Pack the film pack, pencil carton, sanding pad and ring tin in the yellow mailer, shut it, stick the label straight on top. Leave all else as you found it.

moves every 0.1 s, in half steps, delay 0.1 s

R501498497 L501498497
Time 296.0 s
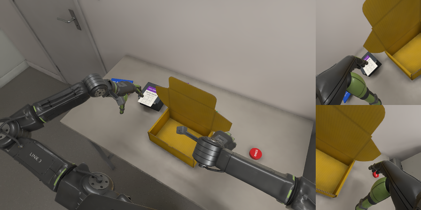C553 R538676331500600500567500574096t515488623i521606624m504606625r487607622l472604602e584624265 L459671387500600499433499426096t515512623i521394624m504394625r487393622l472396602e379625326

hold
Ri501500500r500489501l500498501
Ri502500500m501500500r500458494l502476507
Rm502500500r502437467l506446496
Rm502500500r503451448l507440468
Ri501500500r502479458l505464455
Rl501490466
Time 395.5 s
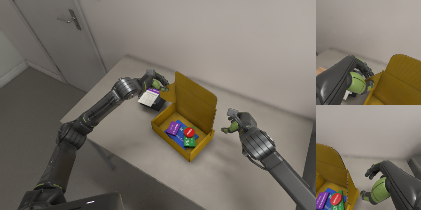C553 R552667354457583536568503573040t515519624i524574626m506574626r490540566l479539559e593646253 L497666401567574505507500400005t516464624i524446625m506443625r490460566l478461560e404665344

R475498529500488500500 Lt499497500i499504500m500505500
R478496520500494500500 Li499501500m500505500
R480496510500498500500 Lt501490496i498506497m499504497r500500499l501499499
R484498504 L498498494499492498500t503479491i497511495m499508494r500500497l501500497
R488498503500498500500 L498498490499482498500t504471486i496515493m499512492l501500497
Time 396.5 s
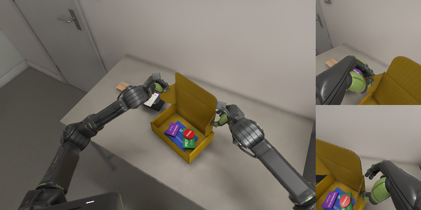C553 R544667360453583532560503580041t514519624i524574626m506574626r490540566l479539559e591647261 L497667398564573526538500407000t516461623i527450625m508448624r490460560l479460554e409667344

R487498505500496500500 L506498483500464496500
R487498505500496500500t503501500 L507498484501464497500
R487498505500496500500 L507498484501466497500i496514493r500499498l500499499
R487498505500496500500t503501500 L507498486503470497500
R489498504500496500500t503501500 L506498489504474499500
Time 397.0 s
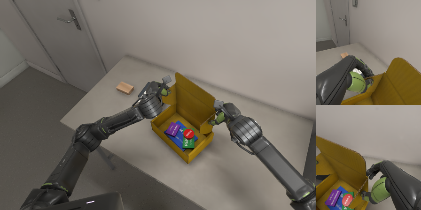C553 R541667362452583529557504582040t514519624i524574626m506574626r490540566l479539559e590647264 L499667396554570546565500424000t516460623i527450625m509448625r491459557l479459552e421667343

R491498504 L504498490502478499500t504473487i493512494m496514492r499499499l500499499
R493496503502498499500 L505496491499484498500
Rt503501500 L502498495499492498500
R496498500 L499498496i497515493r500498499e503490503
Le499494503
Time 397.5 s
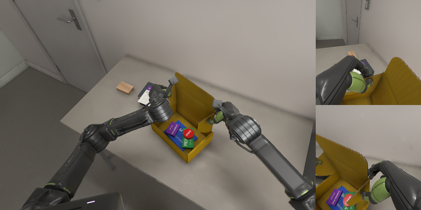C553 R540667362452583529555503583040t514519624i524574626m506574626r490540566l479539559e590647264 L500666394549569553574500432000t514460623i519448625m506447625r490458556l478458551e427666342

Lt506474488i500516493
Rt503501500 L499500498500500500500i502517492m499513493
hold
R495496498502502499500 L496500495502502499500t505474487i498515493
R493496492503502497500 L492502490t504473487i496513494m502511494
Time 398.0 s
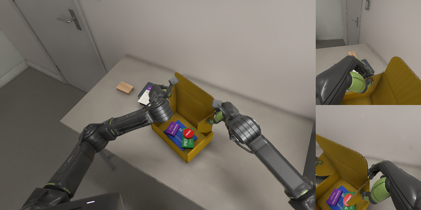C553 R540667362452583530555503583040t515519624i524574626m506574626r490540566l479539559e590647264 L500666394549569553574500432000t515461624i526450625m502449624r490457556l478458551e426666342

R487498488505500496500t504501500 L486504486503502497500
R484500487506500493500 L483506483504500494500i493510496m502509495
R481504484508500493500 L483510483504500494500i494512494m501510494
R481506484507502491500 L483512483507500495500
R481506486507502491500 L483514483505500496500i495514493m500512493
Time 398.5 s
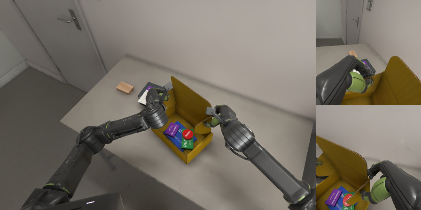C553 R537668359457584534556494583040t516519624i524574626m506574626r490540566l479539559e590648263 L496668391552565556573500432000t516461623i526449625m505448625r490457556l478458551e421671342

R482506488506500493500 L485514484505500496500
R487506488504500494500 L489514489503500497500
R490504491505500496500t502501500 L491512493
L494510496500502500500
R496500500
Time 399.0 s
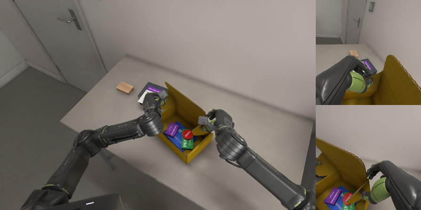C553 R535669357461584538555488583040t516520624i524574626m506574626r490540566l479539559e591649262 L494670389554561558573500432000t514460623i523449625m501448624r490457556l478458551e418674341

Rt501500500
hold
Lt504473487i496515493m503512493
R495500498 L496508495
R491502493 L493512492
R487506488502500495500t501501500 L487516490500500500500
R483508485505500491500 L484520487501500497500t504474487m504513492
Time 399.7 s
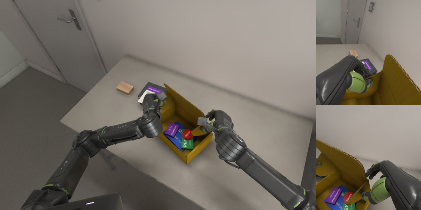C553 R534670356461584538555488583040t516519624i524574626m506574626r490540566l479539559e591649262 L493671388554560558573500432000t514460623i521448625m501448625r490457556l478458551e416675340

R481510484509500490500 L483524485503502497500e474516493
R480512482511500489500 L481526484505502496500
R479514480508498488500 L481528484505504496500
R481516480506494489500t501500500 L481530486505506496500t503474488i498516493
R485518480504486490500 L482530488505508496500
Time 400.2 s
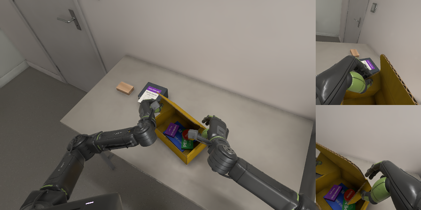C553 R530673351469584544552476582040t515520624i524574626m506574626r490540566l479539559e591652261 L489675384559554561572500430000t514460623i522448625m502448625r490457556l478458551e408680338

R491520478502478488500 L482532488503510497500
R493520481500476489500 L483532490503510497500
R491518484500476489500 L485534489503508497500
R488520487499474487500 L486534491503506497500e469514487
R490520491497474488500 L488536492503504497500t500472486e473512487
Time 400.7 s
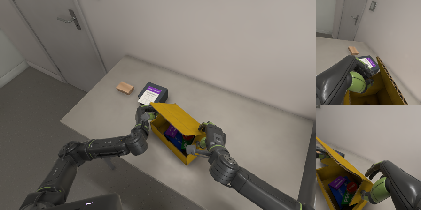C553 R527679346469587539532471590040t516520624i524574626m506574626r490540566l479539559e592652254 L485682381566547559566500425000t516462624i527451625m502449625r490457556l478458551e398686334

R493516494497480493500t499500500 L489534494502502499500
R498512494497488497500 L491530495500500500500
R498510494498494501500 L494524496500500500500
R498506494498496501500 L495518498t499470485m503512491
hold
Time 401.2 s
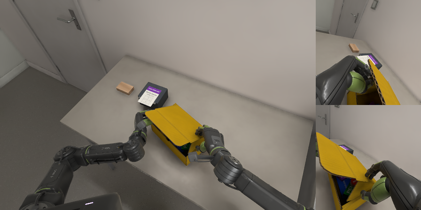C553 R526683345468589533518472594040t515520624i524574626m506574626r490540566l479539559e593652252 L483688380569542560566499425000t516463624i527451624m502450625r490457556l478458551e394689331

R497500499 L497510499
Lt499470486i492514493m502512492
hold
hold
Lm500509494
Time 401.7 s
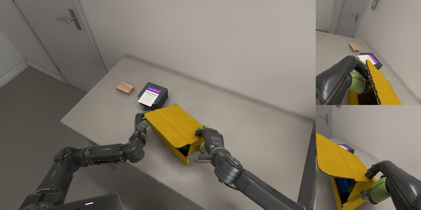C553 R526684345468589532517472594040t515520624i524574626m506574626r490540566l479539559e593652252 L483689380569541560566499425000t516463624i526451624m505450624r490457556l478458551e394689330

R499496498
hold
Lt499470485i493515492m501510493
R499498498
Lm500508495
Li495514493m498503498
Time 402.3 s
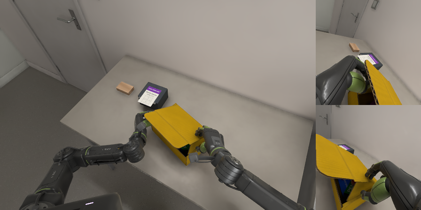C553 R526684344468589532517472594040t515520624i524574626m506574626r490540566l479539559e593652252 L483689380569542560566499425000t515463624i524451624m508450624r490457556l478458551e394689330

R494496496500502500500
R488494492500508500500 L496508500i495514493m498505497
R484492487500510500500 L496510500m498507496
R483490483 L496512500
R484494487 L497512497t500471486m499509495
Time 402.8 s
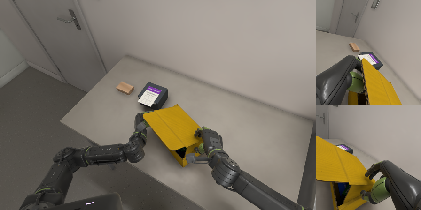C553 R524683343469589534522472593040t515520624i524574626m506574626r490540566l479539559e593652254 L483690380569542559566499425000t515462624i524451625m506448625r490457556l478458551e393689330

R490500491499500503500 L497512497
R494504496 Lt500485494i498507497m500505497
Lt500499500i500501500m499500500
L498502501t500502500i500498500m500498500
L498500501t500503500i500496500m500496500
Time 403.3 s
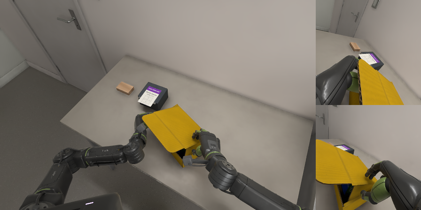C553 R523683341468589533523473594040t515520624i524574626m506574626r490540566l479539559e593653254 L483691380569542559566499425000t515464624i524450625m506448625r490457556l478458551e393690330

L497496499t499504500i501493500m500493500r500501502l500501501
L497496499t500504500i500491500r500504503l501503503
Lt500501500m500496500r500501505l501502505
Li499497501r500501504
Lr500499505l500500502
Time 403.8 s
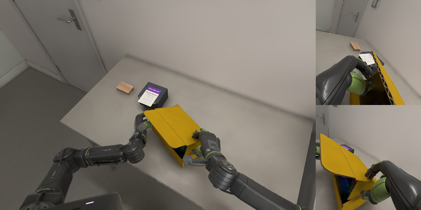C553 R523683341468589533522473594040t515520624i524574626m506575626r490540566l479539559e593653254 L483691380568544559566500425013t515468624i524440625m506440625r490459560l479461555e393690330

Ri500500499 Lt500499500l500500502
Lr500500502
R497500497 Lr500500502l500500502
R497502497m500500499
R494506496500498500500 Lr500500502l501500502
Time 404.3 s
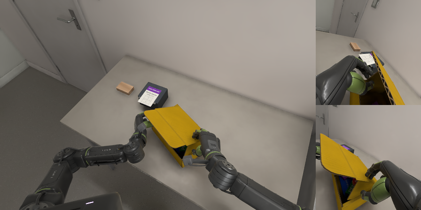C553 R522683341468589533522473594040t515520624i524575625m506575626r490540566l479539559e593653254 L483691380568544559566500425012t515467624i524440626m506440625r490459565l478461558e393690330

R493508494500496500500 Lr500501501
R493510494500496500500i500500501m500499500
R493510494
R496508495499498498500
R497506497i500499500
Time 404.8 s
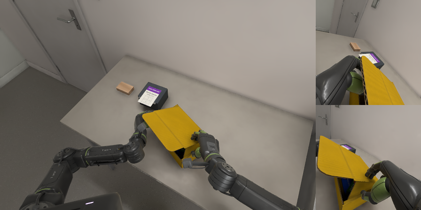C553 R521685340468589533520472594041t515520624i524575626m506575625r490540566l479539559e593654253 L483691380568543559566500425012t515467624i524440626m506440625r490460566l479461560e393690330

R497504497498498501500m500498500
hold
Rm500498501
hold
Rm499498501
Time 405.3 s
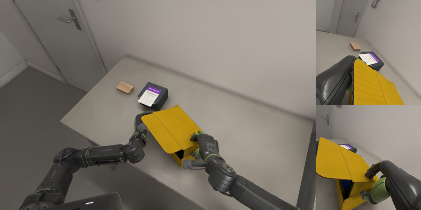C553 R521686340467589532519473594040t515520624i524574626m507575625r490540566l479539559e593654253 L483691380568543559566500425012t515467624i524440626m506440625r490460566l479461560e393690330

Rm499498500
L491494493
L479486485
L466480479501502502500t500504500i500496499m500496500e470488499
L459478480501504504500e459482499
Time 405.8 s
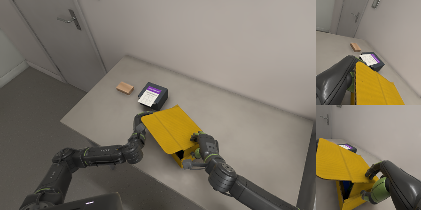C553 R521686340467589532519473594039t515520624i524574626m506574626r490540566l479539559e593654253 L480690378568544559565500424012t515467624i524440626m506440625r490460566l479461560e390689330

L461478488504510509500i500496500e450474499
L463480500504520516500
L462482507504526522500
L460484507503528525500
Rm500500499 L462482507505528524500
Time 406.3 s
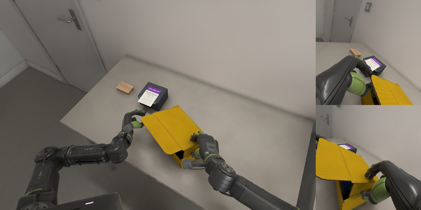C553 R521686340467589532519473594039t515520624i524574626m506574625r490540566l479539559e593654253 L470685377570551549552511415020t515471624i524435625m506436625r490460566l479461560e373679328

L462482507505528524500
L465480505505528524500
L471480499505528524500
R499500498500498500500m500500501 L475478493505528524500
R500502496500494500500 L478478489503528525500
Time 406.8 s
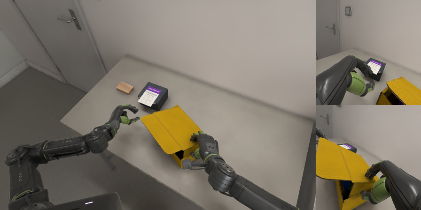C553 R521686340467589532519473594040t515520624i524574626m506574624r490540566l479539559e593654253 L461681377568565534524523406020t515471624i524435625m506436625r490460566l479461560e358665323

R500506496500488500500 L480476489503528525500
R500510496500482500500 L482476488505528524500
R500514494500478500500 L482478488505528524500
R501516493500478500500m500499501 L482478488505528524500
R502516495498480501500 L482476488505528524500
